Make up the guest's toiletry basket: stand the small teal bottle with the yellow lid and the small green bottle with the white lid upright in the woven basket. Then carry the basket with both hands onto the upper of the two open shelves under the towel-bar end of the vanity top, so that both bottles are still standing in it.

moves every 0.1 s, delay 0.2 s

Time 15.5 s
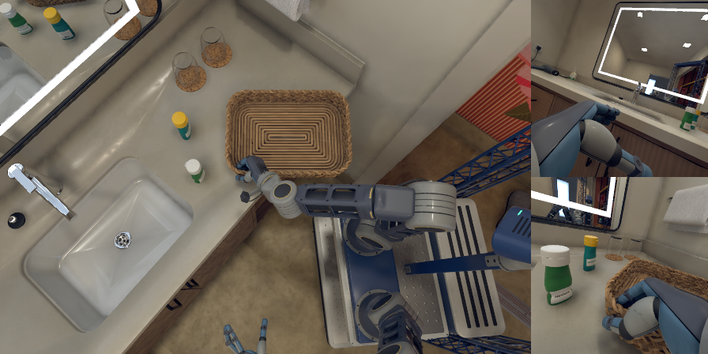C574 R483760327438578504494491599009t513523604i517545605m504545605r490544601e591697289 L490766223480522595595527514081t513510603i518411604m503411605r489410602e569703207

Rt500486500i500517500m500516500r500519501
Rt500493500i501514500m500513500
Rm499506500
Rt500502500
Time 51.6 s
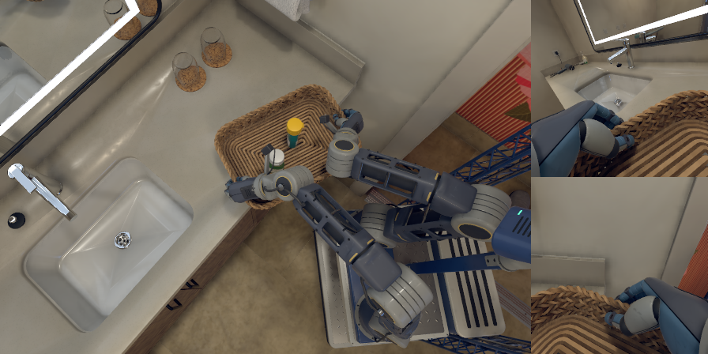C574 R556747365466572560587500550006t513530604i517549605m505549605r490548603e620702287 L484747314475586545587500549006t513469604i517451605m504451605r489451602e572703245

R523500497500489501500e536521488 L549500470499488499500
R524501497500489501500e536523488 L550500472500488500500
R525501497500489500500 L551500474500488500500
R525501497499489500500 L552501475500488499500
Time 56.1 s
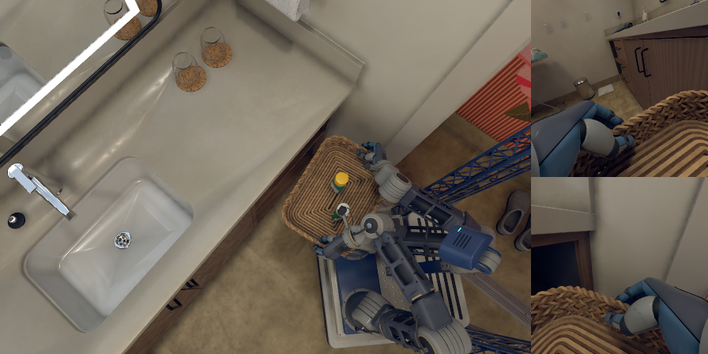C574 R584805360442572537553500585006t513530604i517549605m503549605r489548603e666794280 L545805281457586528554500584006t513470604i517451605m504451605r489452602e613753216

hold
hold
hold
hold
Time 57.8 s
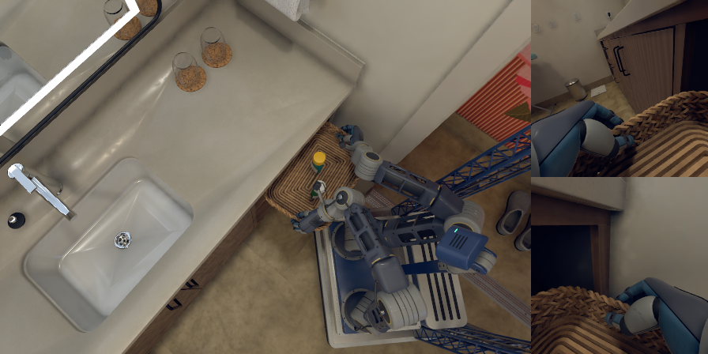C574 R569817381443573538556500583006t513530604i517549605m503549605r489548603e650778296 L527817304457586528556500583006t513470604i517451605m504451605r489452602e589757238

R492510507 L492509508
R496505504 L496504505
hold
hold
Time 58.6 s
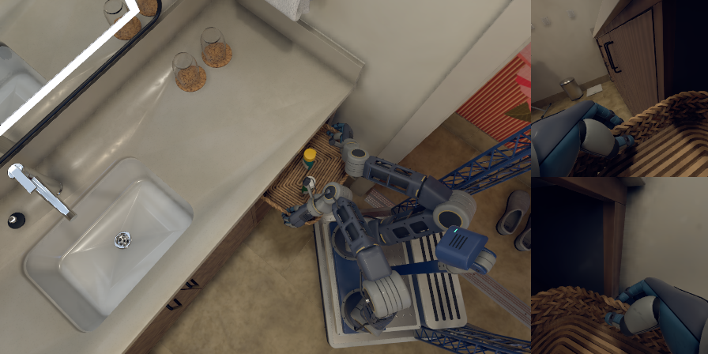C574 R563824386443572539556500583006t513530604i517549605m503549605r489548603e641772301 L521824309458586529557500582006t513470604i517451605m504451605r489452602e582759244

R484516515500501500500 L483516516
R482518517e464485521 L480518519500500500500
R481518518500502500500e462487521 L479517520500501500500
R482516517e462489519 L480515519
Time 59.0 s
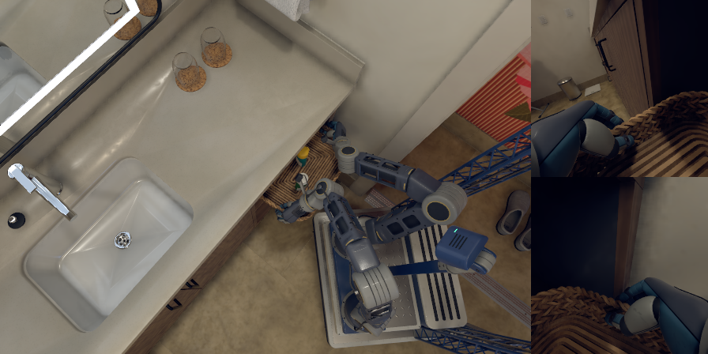C574 R557830392443572539557500582006t513530604i517549605m503549605r489548603e632767306 L514830314458586529557500582006t513470604i517451605m504451605r489452602e576761249

R484514516e466492517 L481513517500501500500
R485512515499502501500e471495518 L482512517
R485511515 L482512517500501500500
R485511515500502500500 L481510517500502500500
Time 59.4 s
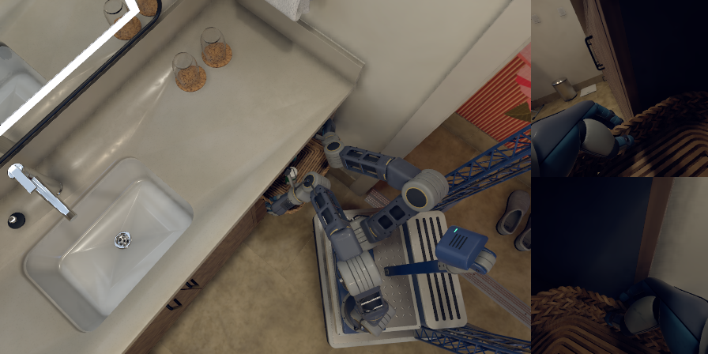C574 R550836398444572540558500582006t513530604i517549605m503549605r489548603e617762314 L507836321458586530558500582006t513470604i517451605m504451605r489452602e567766257

R485511515500502500500 L481510517
R484510514 L480509518500501500500
R484509515500502500500 L480509518500501500500
R484509516500502500500 L479508519500502500500
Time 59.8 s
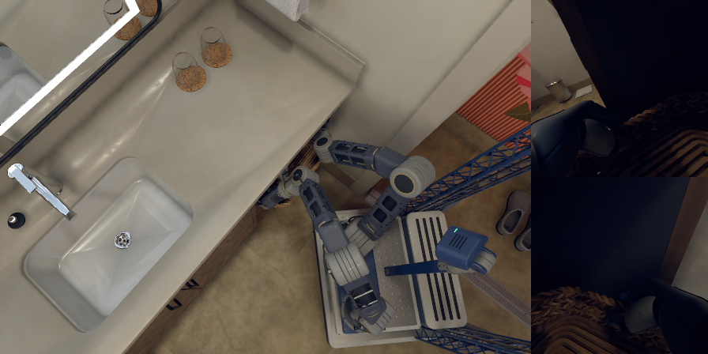C574 R542842405445572541560500580006t513530604i517549605m503549605r489548603e610764325 L497842329459586530560500580006t513470604i517451605m504451605r489452602e561772264

R483509517500502500500 L478508521500502501500
R482508517500503500500 L476507522501502501500r501507497
R481508518499503501500t503530484r502493497 L475507522501502500500
R482509516499502501500 L477508520500502500500
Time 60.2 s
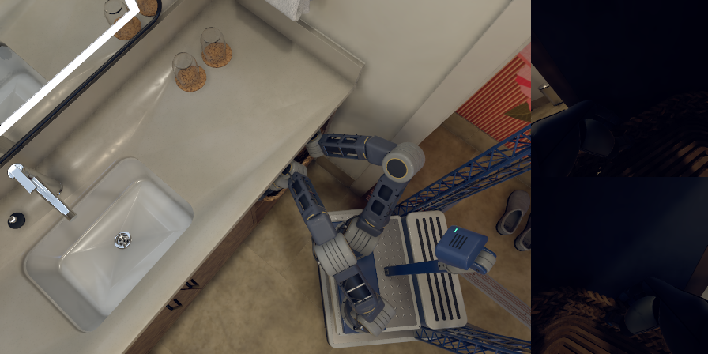C574 R535846412446572543562500578006t513530604i517549605m503549605r489548603e607769338 L487845338460586531562500578006t513470604i517451605m504451605r489452602e554780270

R485510514500502500500 L481509517
R490510509 L488510512500501500500
R495510505r500494498 L495510506
R499510502 L499509502
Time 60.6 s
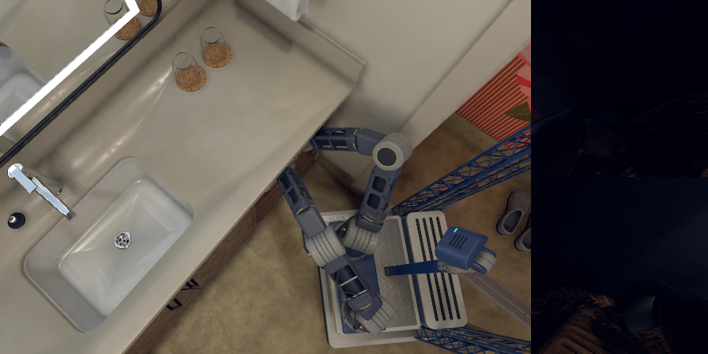C574 R527850418447573544564500577006t512530604i517549605m503549605r490548603e602776349 L478849346461586533564500577006t513470604i517451605m504451605r489452602e548789277

R500508501 L501507501
L501504501
L501502501
R501503500
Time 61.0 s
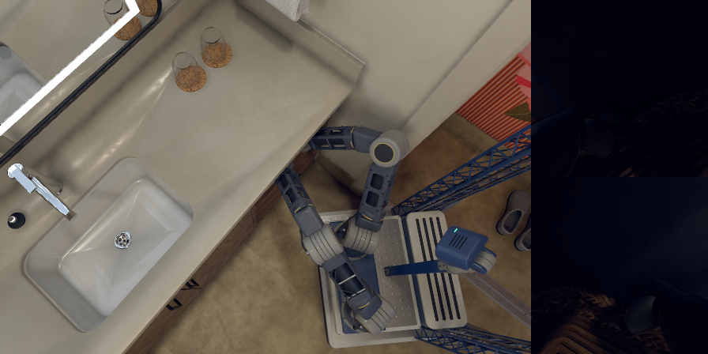C574 R526853419447572545564500577006t512530604i517549605m503549605r489548603e600779352 L477853346461586533565500576006t513470604i517451605m504451605r489452602e547792279

hold
R501504500t502523489i500486494m500492496r501495498 L501502501500500500500t502476489i500514494m500508496r501505498
Rt500508498i500495499m500497499r500498499 Lt500492497i500505498m500503499r500502499
Rt500499500i500501500m500501500r500501500 Lt500501500i500499500m500499500r500499500
Rt500497500i500503500m500503500r500503500 Lt500503500i499497500m500497500r500497500
Rt500496500i500505500m500505500r500504500 Lt500505500i499495500m500495500r500495500
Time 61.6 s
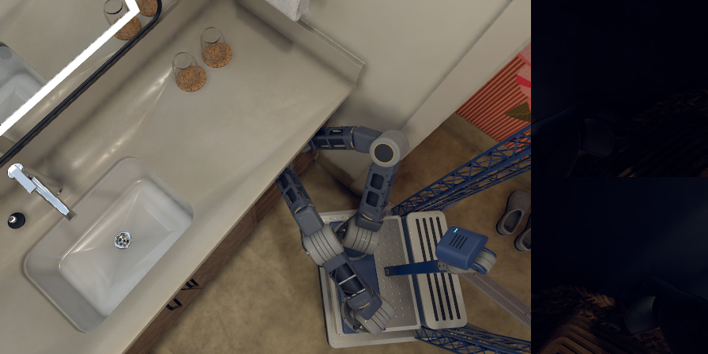C574 R527853419447572545564499576007t513529604i517549605m503549605r489549603e600779352 L477853346461586533565500576007t513471604i518451605m504451605r489451602e547792279

Rt500493500i500508500m500507500r500509499 Lt500508500i500492500m500492500r500492500
Ri501505500r500507499 Lt500506500m500495500r500494500
R501500501t500497500i501502500m500503500 Lt500503500i500498500
R501499500r501501500 L501499500i500501500
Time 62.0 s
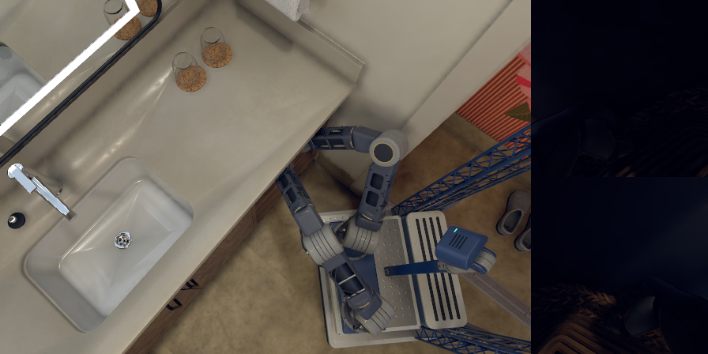C574 R527853419447572544565500576019t513524604i517556605m503555605r489555602e600779353 L477853347461586533565500576020t513477604i517444605m504444605r489445602e547792279

R504494498501500502500 L503493498501500502500
R507487496503500504500 L505485496503500504500
R510480493505500505500 L508477494505500506500
R512477491505500506500 L511474492506500507500
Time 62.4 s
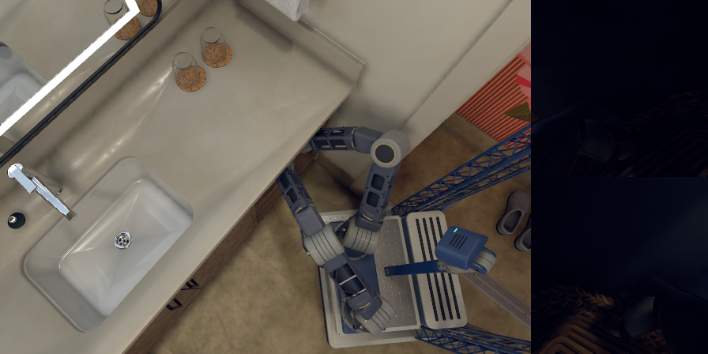C574 R528852418446571545565500576022t513522604i518556605m503557605r490558602e601778352 L478851346459585534565500576023t513478604i517444605m504443605r490443602e548791279

R514478488505500506500 L516476489505500506500
R517481485504500505500 L521481485503500504500t500501500i500498500m500499500r500499500
R524485479502500503500 L527486481502503502500
R530489474t500498500i500502500m500502500r500501500 L530489479501507501500t500504500i500496500m500496500r500496500e518474472
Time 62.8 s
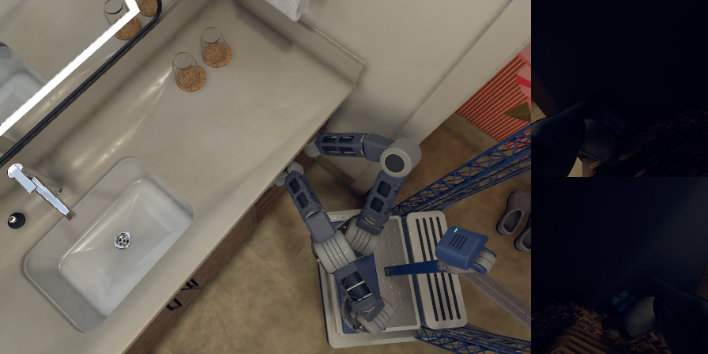C574 R533842414441563550565500576022t513522604i518556605m503557605r490558602e606772342 L483841342452578541565500576023t513478604i517444605m504443605r490443602e554781272

R529490474500497500500 L529492480500510500500
R524490476499495498500t500496500i500504500m500504500r500504500e516488458 L526494483499512500500t500504500i500497500m500496500r500496500
R521488477497493497500t500496500i500504500e529498467 L525494484499513500500t500504500i500496500m500496500r500496500
R520486478497491496500t500496500i500504500m500504500r500504500e536504470 L525494483500514500500
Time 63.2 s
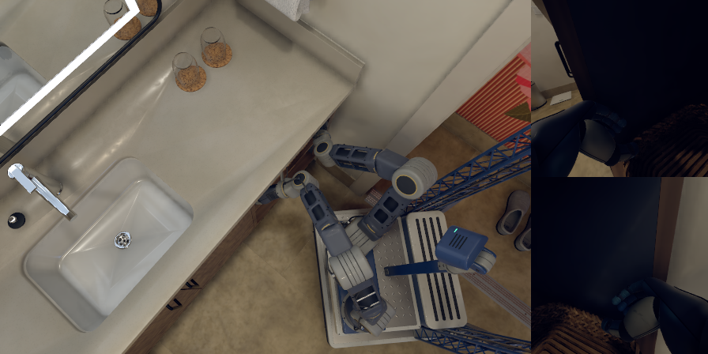C574 R544836403438561550562500578025t513521604i518558605m503559605r490558602e611764324 L495836333456577547573500568029t513482604i517440605m504440605r489439602e563770261

R519484479497490496500t500496500i500504500m500504500r500504500e536506469 L525494483500514500500t500505500i500495500m500495500r500496500
R518483480497490496500t500496500i500503500e534508469 L524494485500513500500m500497500
R518484481497491496500t500495500i500504500m500504500r500504500e532511471 L519496488500510500500t500504500i500496500m500497500r500497500
R517485481498492496500r500503500 L514497492500507500500r500498500
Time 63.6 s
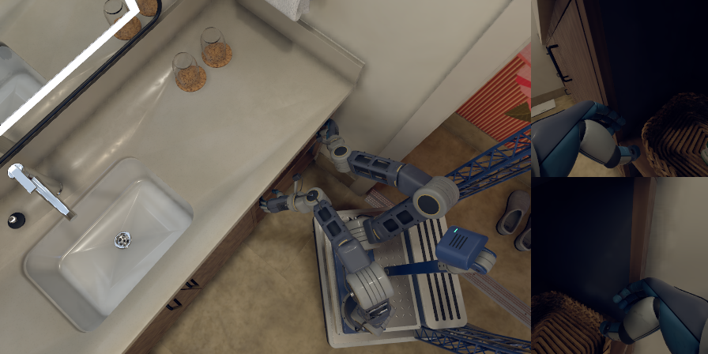C574 R552830393437567539552500585034t512516604i518563605m503563605r490563602e625764310 L506834326466576555585500552039t513486604i517435605m504435605r489435602e573762249

R513488485498493497500t500497500i500503500m500503500r500503500 L508499496499504500500
R509492490498495498500r500502500 L503499499
R505496495499497499500
R502499499
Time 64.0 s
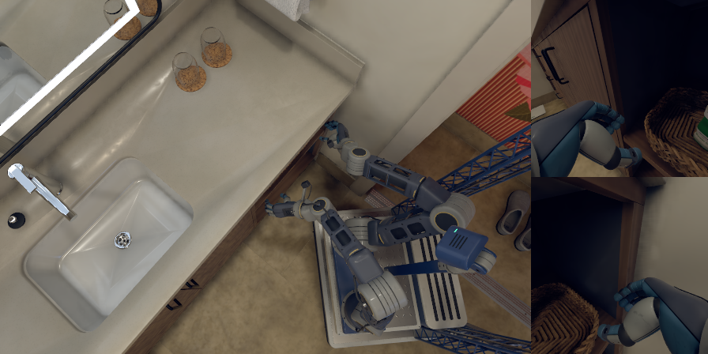C574 R558824385436571530542500591042t512512604i518567605m503567605r490567602e638769299 L511833323471577558590501544044t513489604i517432605m504433605r489432602e580759243

hold
hold
hold
hold
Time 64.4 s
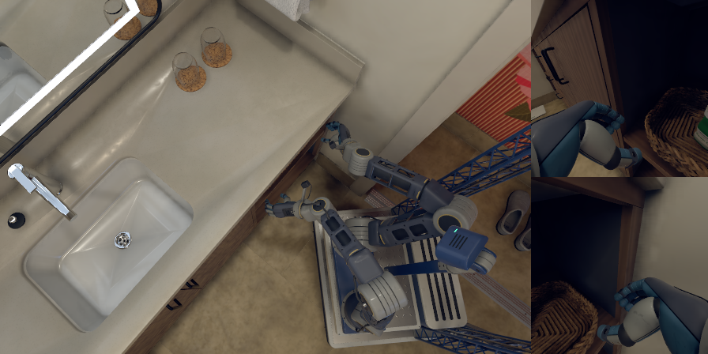C574 R559824384436572528541500591043t512511604i518567605m503567605r490568602e641771297 L511833323471577557590501544044t513489604i517432605m504433605r489432602e580759243

hold
hold
hold
hold
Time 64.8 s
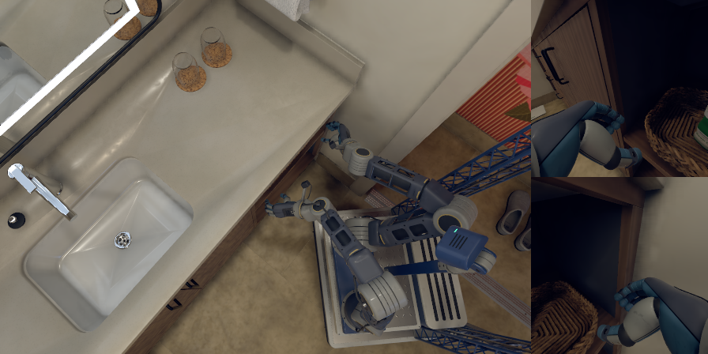C574 R559824384436572528541500591043t512511604i518567605m503567605r490568602e641771297 L511833323471577557590501544044t513489604i517432605m504433605r489432602e580759243

hold
hold
hold
hold
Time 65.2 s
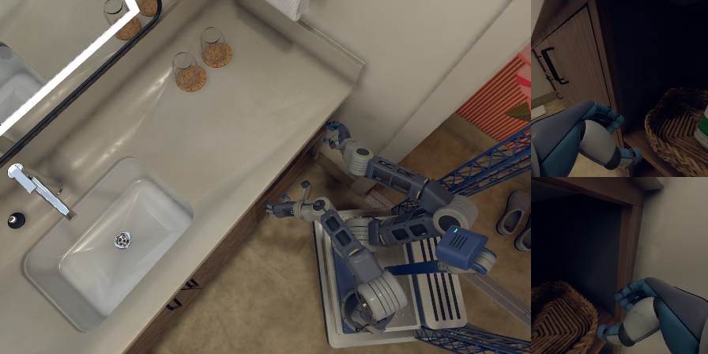C574 R559824384436572528541500591043t512511604i518567605m503567605r490568602e641771297 L511833323471577557590501544044t513489604i517432605m504433605r489432602e580759243

done
